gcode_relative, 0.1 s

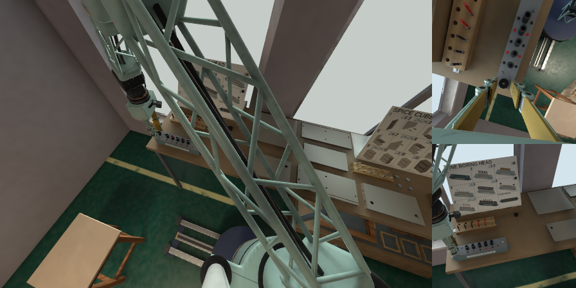R 444 724 88, 0 0 -100, -98 -19 0, 40. Base. Camera 46 233 781, 51 18 -84, 33 -94 0

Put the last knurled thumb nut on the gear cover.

G91 G1 X0.7 Y-1.8 Z10.0 A0.0 B0.0 C0.5 S44.1
